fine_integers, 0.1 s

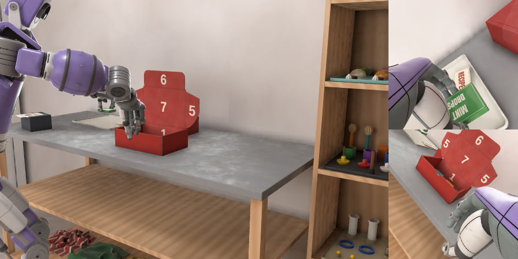R 404 -401 153, 9 15 -99, 52 84 17, 24, tips 15 27 124, 24 67 125, 6 66 125, -10 41 66. L 437 420 102, 2 1 -100, -84 -54 -2, 47, tips 15 -11 124, 23 -74 125, 6 -73 125, -10 -42 56. Base. Camera 167 -1618 433, 34 92 -21, 94 -34 1
40395,-40115,15330,8494,29693,2540,2391,1473,2750,12428,2361,6666,12515,644,6615,12510,-1027,4066,6583,43723,42031,10199,-27428,14971,-139,4714,1544,-1134,12415,2321,-7371,12540,601,-7324,12516,-1014,-4205,5588,0,0,0

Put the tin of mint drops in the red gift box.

40404,-40114,15305,8497,29696,2538,2338,1473,2711,12429,2359,6670,12514,611,6613,12485,-1030,4074,6637,42924,37592,13398,-26339,17351,48,3268,1617,-2708,12281,2262,-6674,12428,652,-6545,12309,-1012,-4208,5580,3,-10,0
